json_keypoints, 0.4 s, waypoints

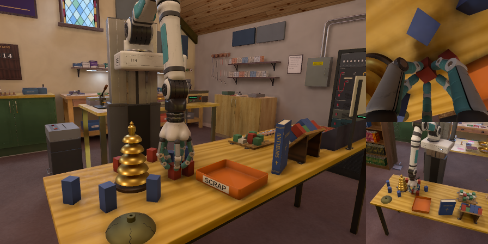R 529 0 770, 0 0 -100, 93 36 0, 38, tips 0 -26 147, 26 -8 146, 16 22 146, -16 22 146, -25 -8 147. Camera 1189 -279 1055, -89 41 -19, 42 91 2
{"arm": {"points": [529.7, 0.1, 889.7, 502.2, -10.2, 769.8, 556.2, 10.8, 769.6], "thumb": [0.0, -26.1, 146.7], "index": [25.6, -8.2, 146.4], "middle": [16.2, 22.3, 146.3], "ring": [-15.8, 22.2, 146.3], "little": [-25.0, -8.2, 146.9]}}

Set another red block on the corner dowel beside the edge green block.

{"arm": {"points": [529.8, 0.0, 889.6, 507.5, -8.2, 769.6, 550.9, 8.6, 769.5], "thumb": [0.0, -18.4, 144.3], "index": [17.8, -5.7, 143.7], "middle": [11.8, 16.1, 143.7], "ring": [-11.0, 15.9, 143.8], "little": [-15.5, -5.1, 143.3]}}
